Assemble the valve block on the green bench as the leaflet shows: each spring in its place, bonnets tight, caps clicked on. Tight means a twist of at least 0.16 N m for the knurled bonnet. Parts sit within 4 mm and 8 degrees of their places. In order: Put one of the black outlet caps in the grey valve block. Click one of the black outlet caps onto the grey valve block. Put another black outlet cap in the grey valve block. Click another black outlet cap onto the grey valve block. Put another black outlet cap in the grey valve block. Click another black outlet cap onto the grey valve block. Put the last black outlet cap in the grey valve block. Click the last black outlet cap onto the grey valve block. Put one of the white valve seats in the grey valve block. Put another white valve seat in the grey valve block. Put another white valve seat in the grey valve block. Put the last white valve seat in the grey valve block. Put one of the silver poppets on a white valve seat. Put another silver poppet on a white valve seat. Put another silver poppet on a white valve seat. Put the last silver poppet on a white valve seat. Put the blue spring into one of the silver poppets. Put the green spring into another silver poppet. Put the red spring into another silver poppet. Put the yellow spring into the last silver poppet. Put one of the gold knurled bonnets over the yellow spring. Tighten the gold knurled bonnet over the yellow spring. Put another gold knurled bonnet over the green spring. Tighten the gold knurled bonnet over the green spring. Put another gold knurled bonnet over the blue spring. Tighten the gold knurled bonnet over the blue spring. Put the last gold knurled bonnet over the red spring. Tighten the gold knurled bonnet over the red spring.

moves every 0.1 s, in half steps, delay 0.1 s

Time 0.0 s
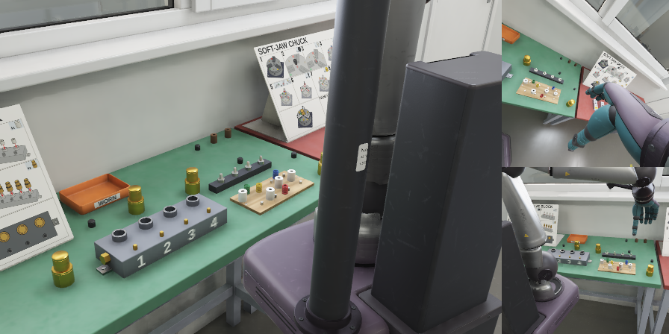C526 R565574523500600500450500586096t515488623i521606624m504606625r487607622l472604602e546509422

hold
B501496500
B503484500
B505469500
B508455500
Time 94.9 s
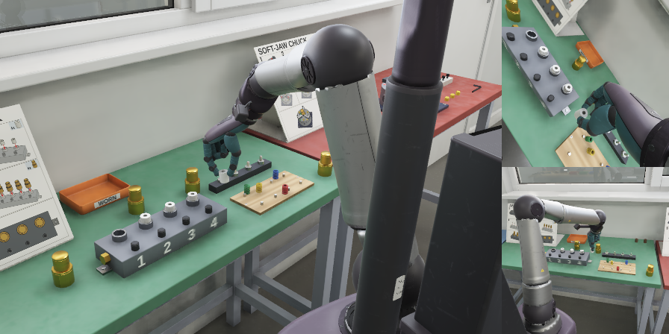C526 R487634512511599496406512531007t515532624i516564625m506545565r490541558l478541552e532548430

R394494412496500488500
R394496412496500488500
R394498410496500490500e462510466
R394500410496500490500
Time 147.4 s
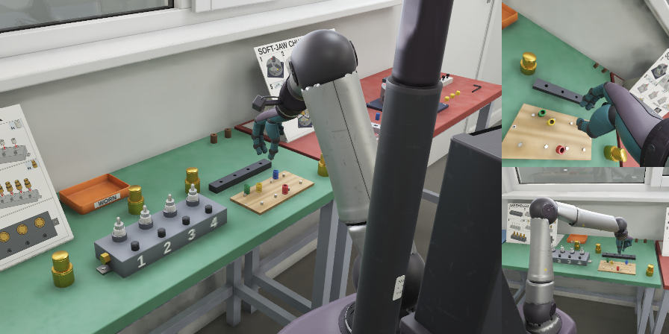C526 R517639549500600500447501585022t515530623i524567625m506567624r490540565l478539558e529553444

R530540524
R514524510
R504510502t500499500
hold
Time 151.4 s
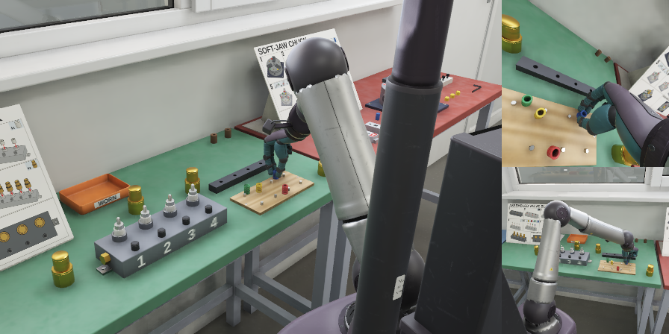C526 R521654553500600500448500585008t515533624i524555626m506558625r490540564l479539558e529558455

R498454496r500501498l500501498
R488432486
R468418466
R446416446
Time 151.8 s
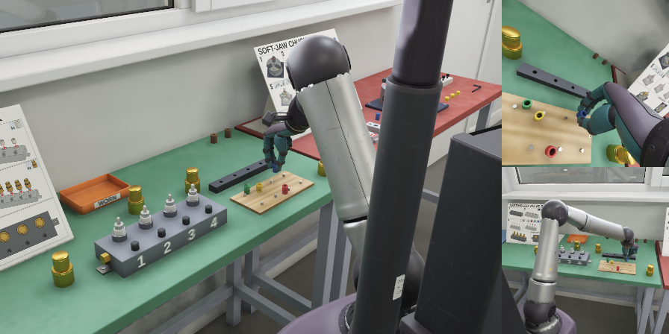C526 R521647553500600500448500585008t515533624i524555625m507557625r490541561l479540555e529557452

R428428428502500500500
R418444418e502470408
R414458412502500502500t501505499r500500499e506476412
R412466410t501506499i499497499m500497499r500501499l500500499e508480416
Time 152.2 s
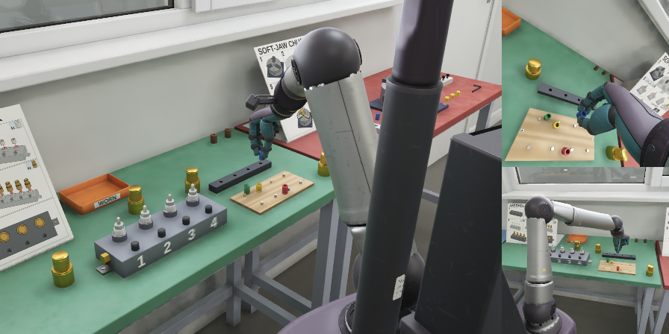C526 R510635542500600501448499585008t515533624i524555625m507557625r490541561l479540555e530551438

R410474408r500501498
R408480408
R408486408
R408490408502500502500
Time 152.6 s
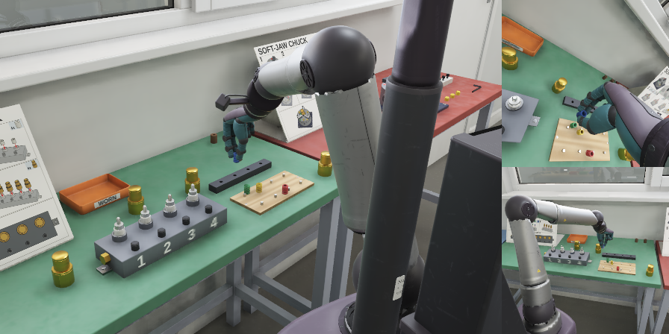C526 R494630527499600501448498585007t515534624i524555625m507557625r490542559l478540554e532548424

R410494408
R418502416e490504448
R434510432
R454514454
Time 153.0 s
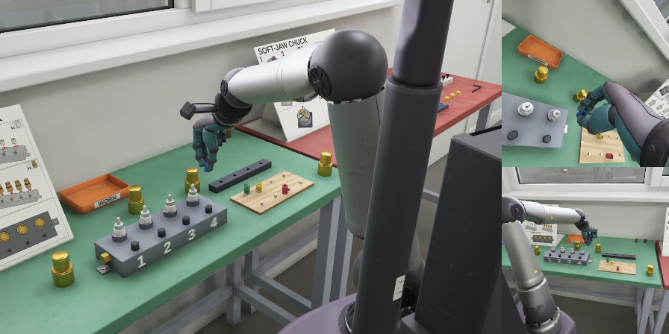C526 R478629511498600503448497585007t515534624i524555625m507557625r490542559l478540554e533547414

R478512476t501504499
R494510490r500500501
Ri499498499
hold
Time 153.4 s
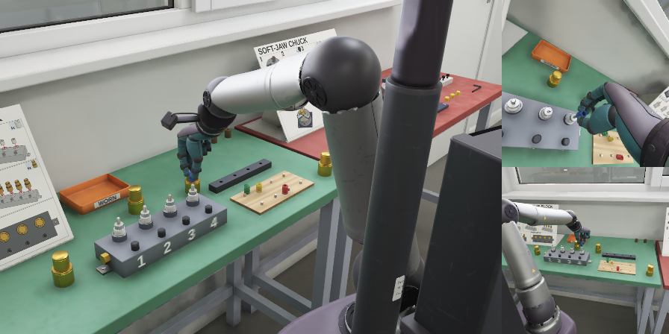C526 R472631505499600502448497585007t515534624i524555625m507557625r490542559l478540554e531548410

R502500500
hold
hold
hold
hold
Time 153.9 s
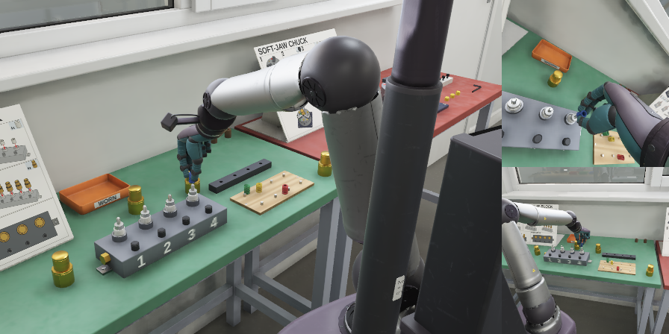C526 R472632505499600502448497585008t515534624i524555625m507557625r490542560l478540554e530548411

hold
R504498500
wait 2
R504502500500500498500
R502506502498500496500
R502508502
R502510502
R504510500
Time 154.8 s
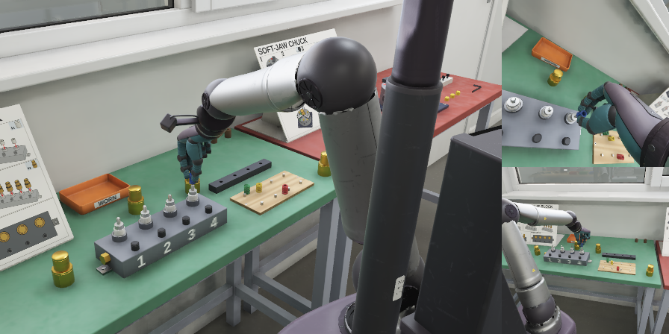C526 R472633506500600502448499585008t515534624i524555625m507557625r490542560l478540554e529548411

R504512498
R502514498
R502514498
R502512500
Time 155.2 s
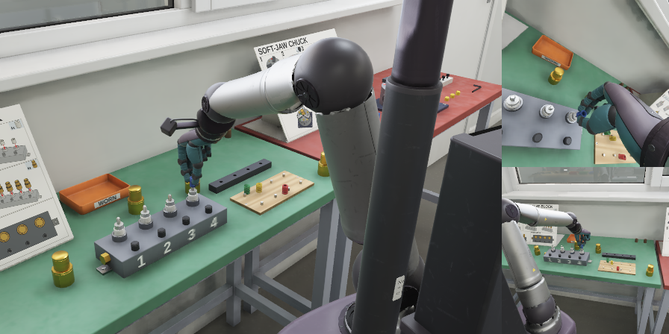C526 R472635505501600501448499585008t515534624i524555625m507557625r490542560l478540554e528549411

R502508500
hold
hold
hold
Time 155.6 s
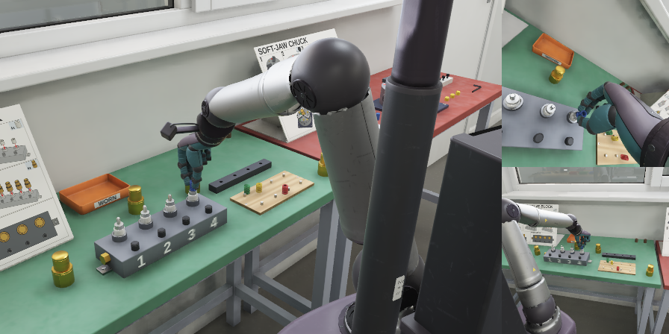C526 R472637506500600501448499585008t515534624i524555625m507557625r490542560l478540554e528549412

hold
Rt500502500i500499500m500499500
Rt501500500i500499500m500499500
Rt500498500i500502500m500502500
Rt500496500i500504500m500504500
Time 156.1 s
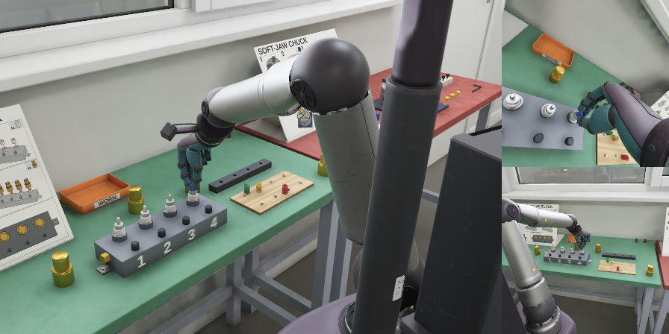C526 R472637506500600501448499585009t516532625i524556626m507557626r490542560l478540554e528549412

Rt500491500i500512500m500511500r500499501l500500501
Rt500494500m500509500r500500502l500499503
Rt500498500r500500502l500499504
Ri500502500r500500502l501499503
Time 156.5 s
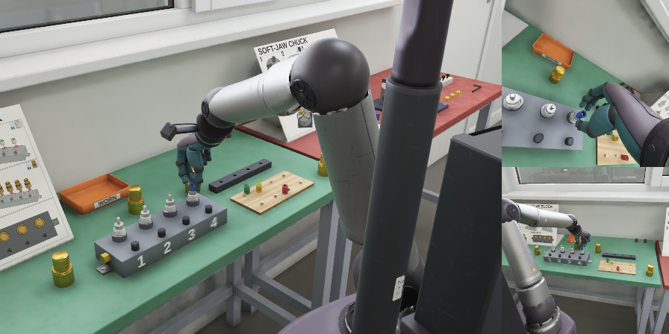C526 R472637506500600501448499585027t515525625i524567626m507567626r490541562l478540556e527549412

Rr500500502
Rr500500502l500500501
R504490500l500500501
R506478502r500499502
R518470512500498500500
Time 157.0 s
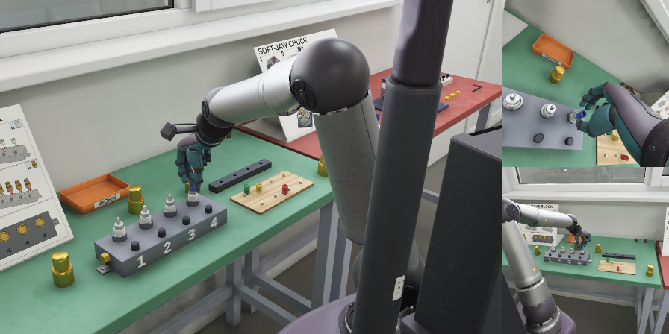C526 R472637506500600501448499585027t516526625i524568626m507568626r490541564l478539559e528549412

R536474530
R560482552500496500500
R580494568500496500500
R590502576498494500500
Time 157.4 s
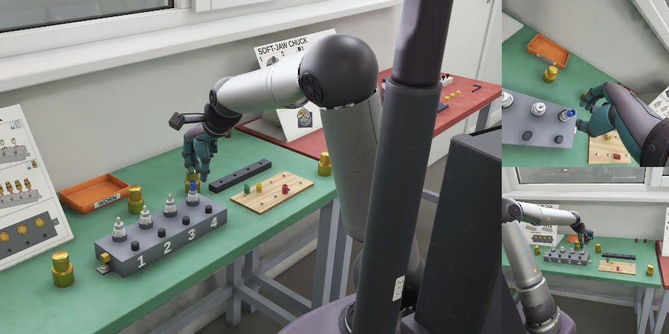C526 R477632510501600501447499585027t516526625i524568626m507568626r490540566l479539559e531548414

R594510580498492500500e506502560
R592522580498492502500e498506566
R588536576500492502500e492512570
R576548564500494502500
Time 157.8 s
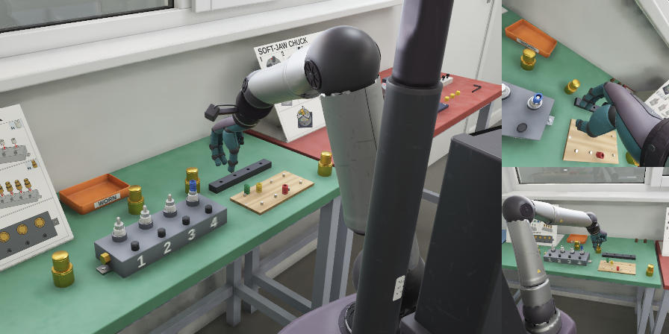C526 R492634523501600500443500582027t516526625i524568626m507568626r490540566l479539559e533547424

R554554544
R532548524500498500500
R514532508
R506518502
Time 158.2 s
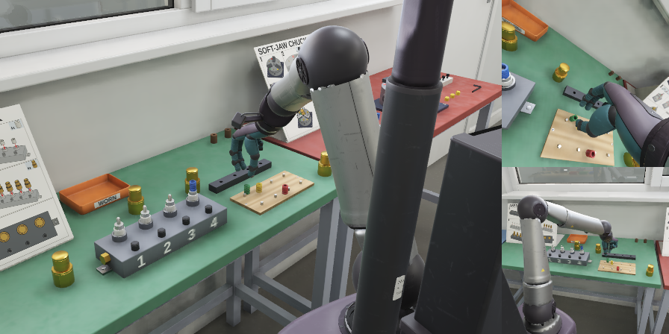C526 R502643532500600500441500581027t515526625i524568626m507568626r490540566l479539559e531550435

hold
hold
hold
hold
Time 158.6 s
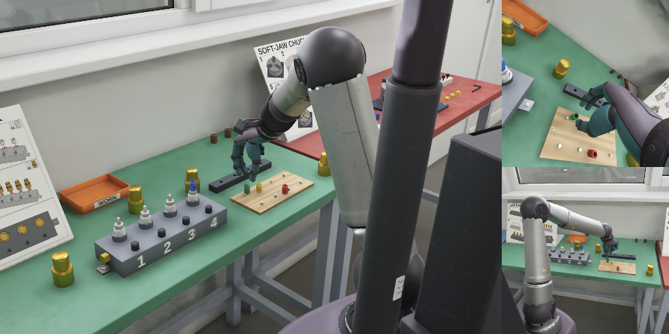C526 R503645533500600500441500581027t515526625i524568626m507568626r490540566l479539559e531550436

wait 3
R500500498
hold
hold
R502508500
R502520500
R502532500
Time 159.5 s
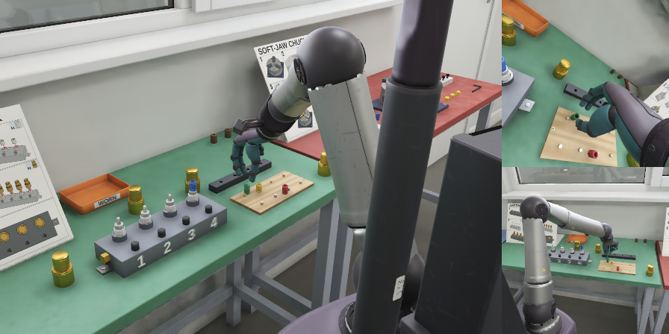C526 R503646533500600500441500581027t515526625i524568626m507568626r490540566l479539559e531550436

R502538498
R502534498
R502528498
R502516500
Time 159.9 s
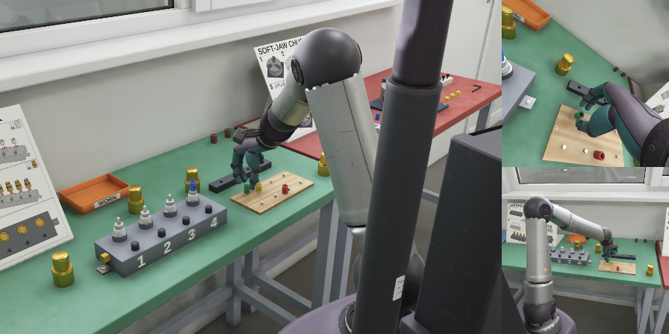C526 R503652533500600500441500581027t515526625i524568626m507568626r490540566l479539559e530551439

hold
hold
hold
Rt500507500i500494500m500494500
hold
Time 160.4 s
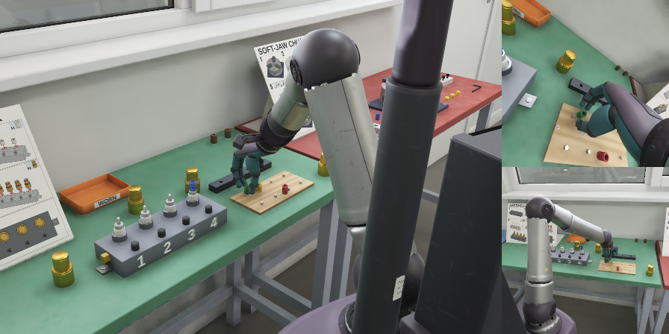C526 R503654533500600500441500581027t515526625i524568626m507568626r490540566l479539559e530552440

Rt499506500i500494500m500494500
Rt499506500i500494500m500494500
Rt500506500i500494500m500494500
Ri500494500m500496500
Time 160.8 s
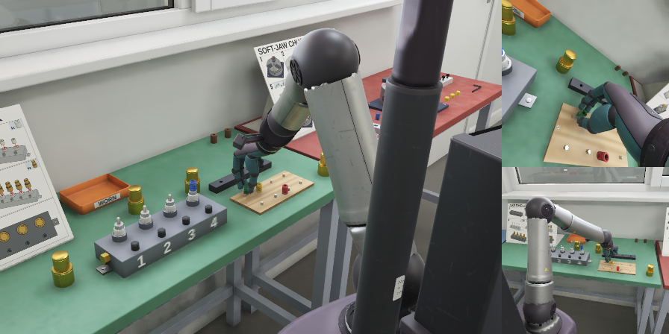C526 R503654533500600500441500581011t515534625i524560626m507560626r490540566l479539559e530552440

Rt500501499i500493500m499499499
R502500498t500507498i499497499m499496498
Rt501510497m499495498r500500497l500500498
R502494498t501509498i499500499
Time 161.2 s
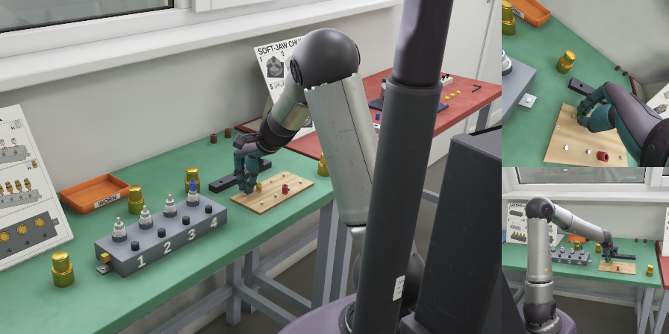C526 R503654533500600500441500581007t515534625i524554626m506559626r490540566l479539559e530552440

R500484500t501507498r500500497l501500497
R500460498t500506498i499498499r499501498l501501498
R496436494
R482412480
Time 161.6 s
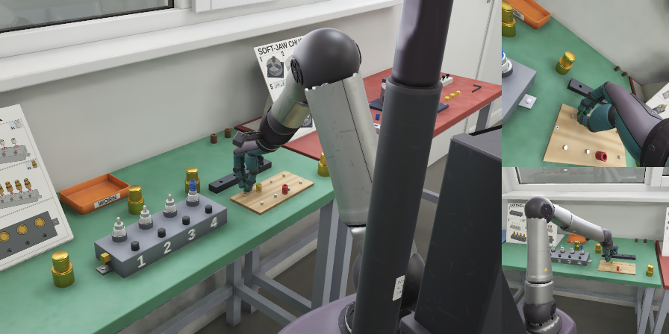C526 R502651533500600500441500581007t516536625i524556626m506559626r490541562l479539556e530551439

R462400464e516480432
R440404444502500502500e520480424
R426418428
R414438416
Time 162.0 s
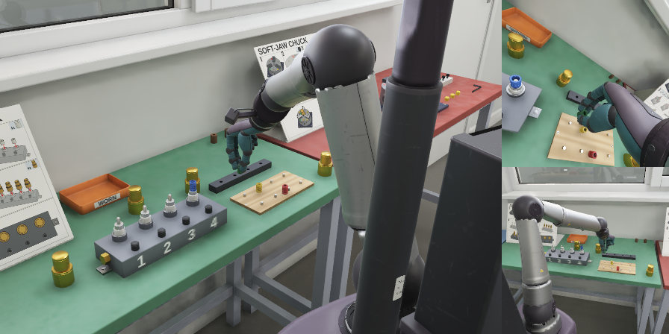C526 R497636528500600500441500581007t516536625i523556626m506559626r490541562l479540556e533548429

R408454410t498507498r500500499l500500499
R404468408502500502500t498508498i500497499r500500498l500500498
R402480406r500501498
R402492404e492502454
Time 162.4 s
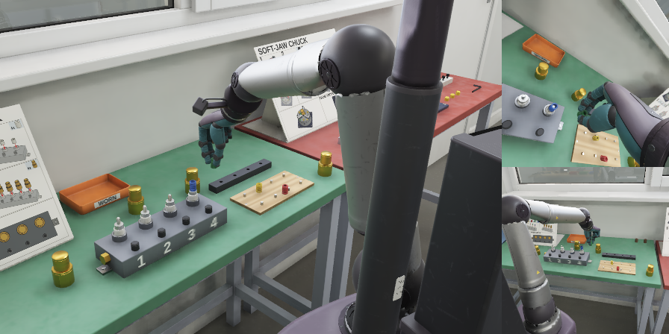C526 R481627513499600501441499581007t515536625i524556626m506559626r490541561l479540555e538546418

R406504408e478508454
R422520424t499506498i499499499e468510462
R444530444e468510474
R470530468
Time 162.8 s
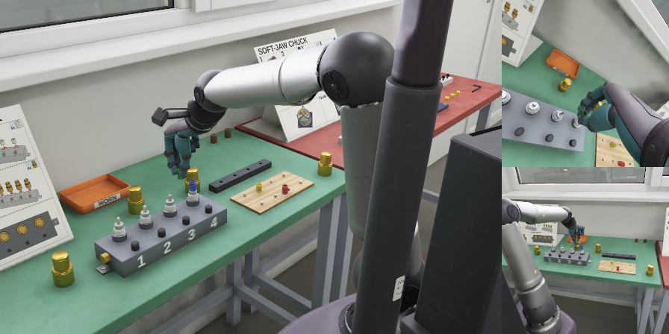C526 R465627498499600502441498581006t514536625i524555625m506559627r490542559l478540554e535546410

R488520486i500499500r500500501l500500501
R498510496
hold
hold
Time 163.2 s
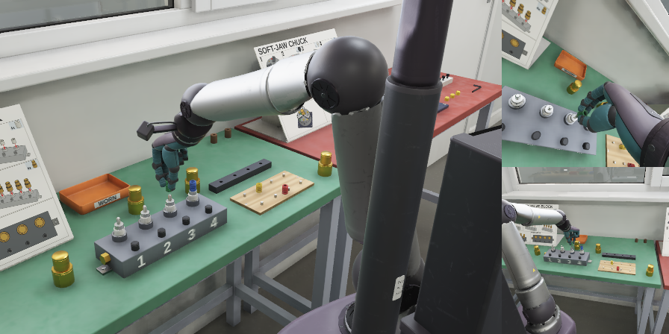C526 R461631494499600502441498581006t514536625i524555625m506559627r490542560l478540555e532547408

hold
R502504496504500496500
R502508494508500492500
R502510494
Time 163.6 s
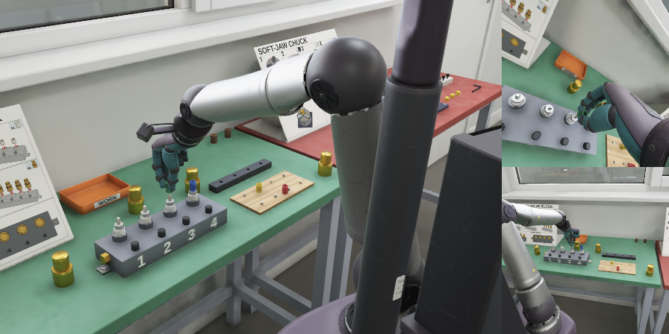C526 R461632493500600503441498581006t514536625i524555625m506559627r490542560l478540555e532548408

R502510498
R504510500
R502512500
R502512500
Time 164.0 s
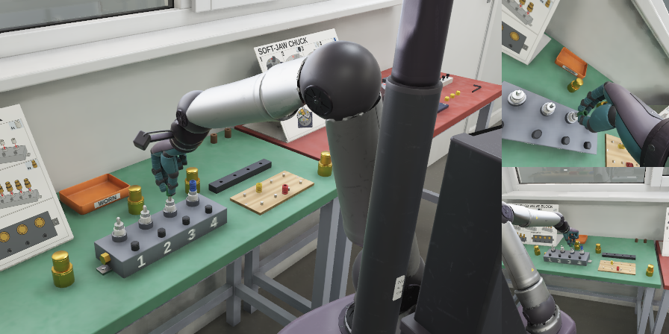C526 R461634493502600505441497581006t514536625i524555625m506559627r490542560l478540555e530548406

R502512500
R502512500
R502510498
hold
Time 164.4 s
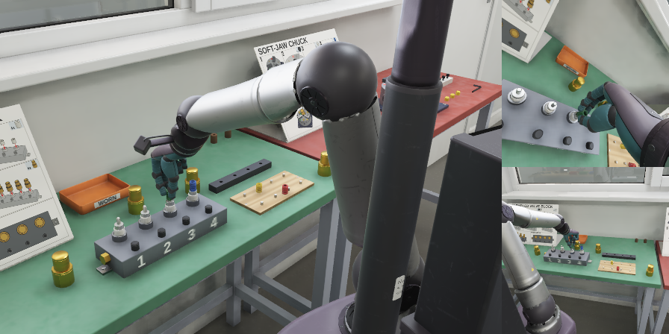C526 R461637493502600505441497581006t514536625i524555625m506559627r490542560l478540555e529549407

hold
hold
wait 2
Rt500503499i500499500m500497499
Rt500499500i500499500m500499500
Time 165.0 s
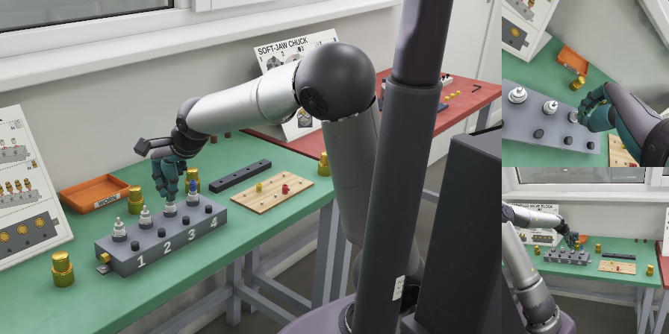C526 R461637493502600505441497581006t514536625i524555625m506559627r490542560l478540555e528549407

R502498500t500498500i500502500m500502500
Rt500496500i500505500m500505500
Rt500490499i501512500m500510499r500499501l500500501
Rt500492500i500510500m500507499r500500502l500500502
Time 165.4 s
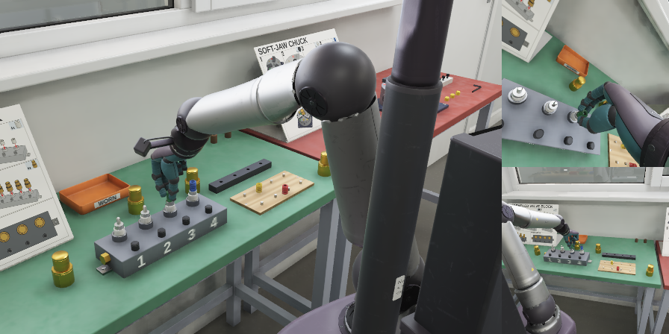C526 R461637493502600505441497581011t514533625i524557625m506562627r490542560l478540555e528549407

Rm500503499r500500502
Rt501499500r500500502l501500502
R504490500r500500502
R504474500r500500502l500500502
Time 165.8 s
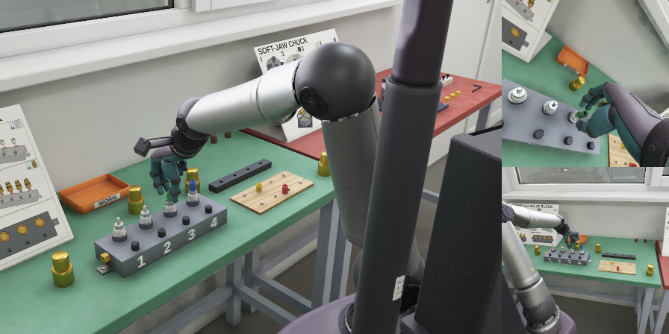C526 R461637493502600505441497581027t514526625i524567625m506568626r490541563l478540557e528549407

R518462510
R542460524r500499501
R572466544r500499501l501499501
R596476558498502500500
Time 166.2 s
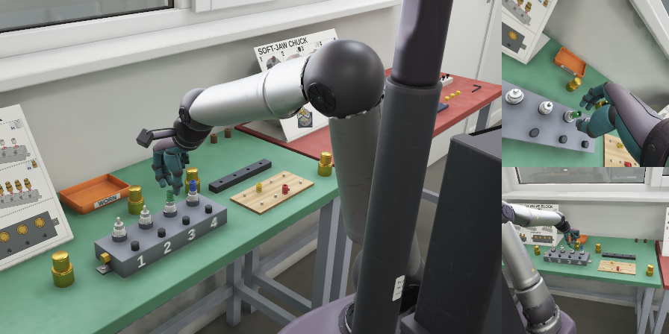C526 R463632494502600505441497581027t515526624i524567625m506568625r490541565l478540559e532548407

R608484566
R614492568498504500500r500500501
R614498568498504502500
R614502568496506502500
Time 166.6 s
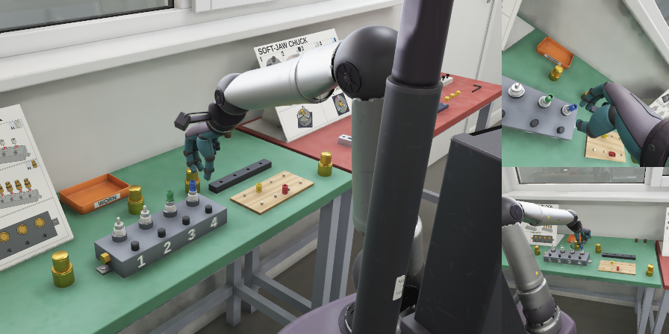C526 R480629505502600504442498581027t515526624i524567625m506568625r490540566l479539560e542545413

R614506568496506502500
R614510568e490504528
R614516568498504502500
R612522568498504502500
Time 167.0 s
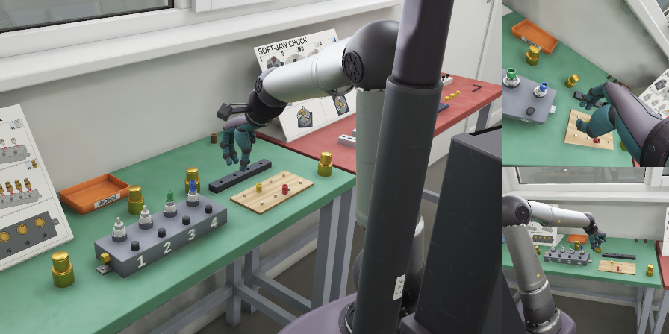C526 R499630517501600502444499583027t515526624i524567625m506568625r490540566l479539560e545544418

R610530566498504502500
R606540564498504500500
R590552554
R566560538500502500500
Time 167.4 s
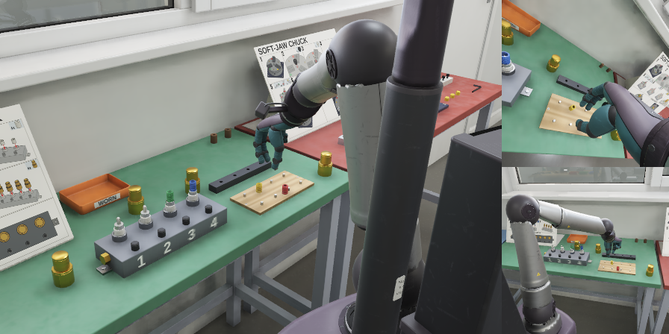C526 R518635528500600500446500584027t515526624i524567625m506568625r490540566l479539560e540546427

R538554520
R518536508
R506518502
hold
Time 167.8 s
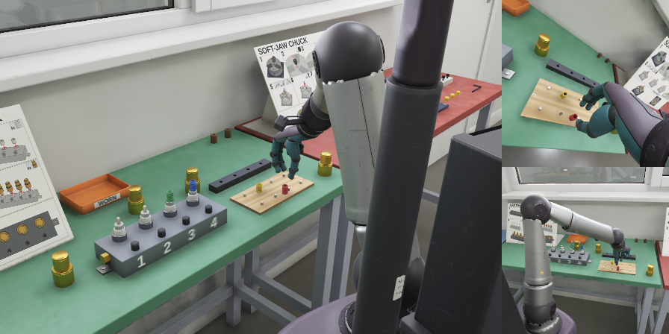C526 R526644534500600500447500585027t515526624i524567625m506568625r490540566l479539560e537548436

R502502498
R502500498
hold
hold
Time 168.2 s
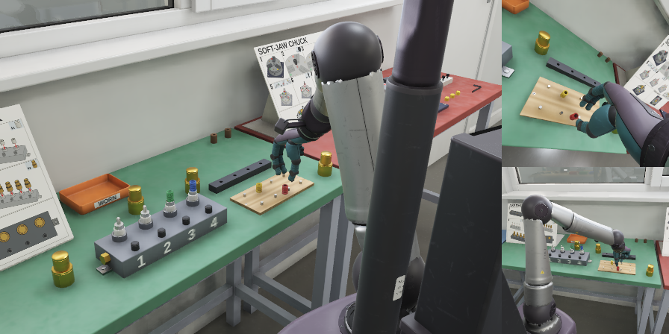C526 R526645534500600500447500585027t515526624i524567625m506568625r490540566l479539560e537548437

R500508498
R500520498
R500532498e486508518
R502538498
R502536498
